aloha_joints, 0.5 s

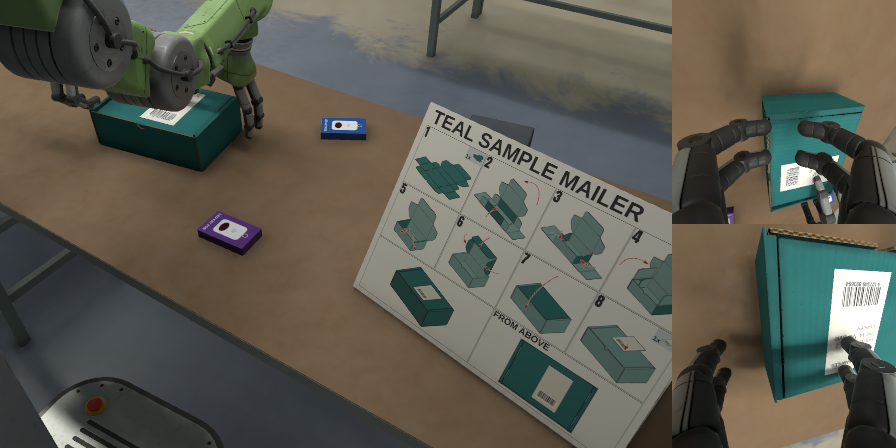R joints -12 13 26 54 162 110 62, 542 -23 849, -3 31 -95, -9 95 31, 126, tips 19 -73 147, 18 72 147, -18 74 146, -18 -73 146. L joints 1 -38 52 89 40 -106 -142, 426 176 887, 27 -10 -96, 96 9 26, 25, tips 18 21 130, 18 -20 130, -18 -21 131, -18 20 131. Torso joints 796. Base. Camera -278 -710 1494, 66 35 -67, 47 -88 0
[0.015, -0.664, 0.915, 1.545, 0.690, -1.845, -2.484, 0.20, 0.018, 0.021, 0.130, 0.018, -0.020, 0.130, -0.018, -0.021, 0.131, -0.018, 0.020, 0.131, -0.207, 0.229, 0.447, 0.944, 2.829, 1.923, 1.075, 1.00, 0.019, -0.073, 0.147, 0.018, 0.072, 0.147, -0.018, 0.074, 0.146, -0.018, -0.073, 0.146, 0.796, 0.000, 0.000, 0.000]

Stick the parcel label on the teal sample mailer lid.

[0.166, -0.319, 0.903, 1.100, 0.934, -2.086, -2.480, 0.20, 0.018, 0.020, 0.130, 0.018, -0.020, 0.130, -0.018, -0.021, 0.131, -0.018, 0.020, 0.131, -0.212, 0.223, 0.450, 0.947, 2.815, 1.925, 1.078, 1.00, 0.019, -0.073, 0.147, 0.018, 0.070, 0.148, -0.018, 0.069, 0.148, -0.018, -0.073, 0.147, 0.796, 0.000, 0.000, 0.000]
